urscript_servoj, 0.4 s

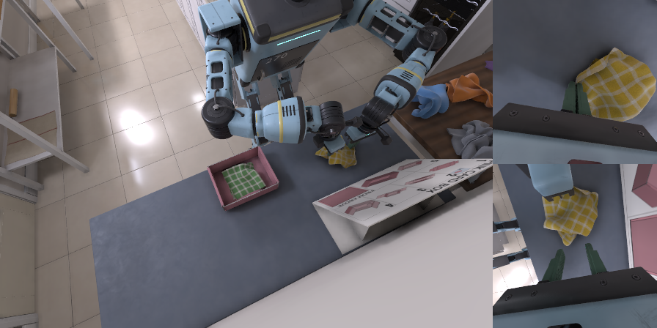R joints 116 26 -85 94 94 -81 -24, 520 -51 108, -3 25 -97, 100 2 -2, 40. L joints 112 27 -94 95 84 -80 68, 515 97 15, 0 -5 -100, 0 -100 5, 2. Torso joints 378. Base. Camera 807 -440 819, -44 13 -89, 39 92 -6
servoj([2.0184, 0.4621, -1.4864, 1.6425, 1.6416, -1.4136, -0.4122]) # right
rq_move(163) # right
servoj([1.9463, 0.4776, -1.6481, 1.6574, 1.4588, -1.3998, 1.1937]) # left
rq_move(251) # left
set_torso([0.378])
set_base([0.000, 0.000, 0.0000])

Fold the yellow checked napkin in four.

servoj([1.9657, 0.5106, -1.6021, 1.6932, 1.4956, -1.4070, 1.1881]) # left
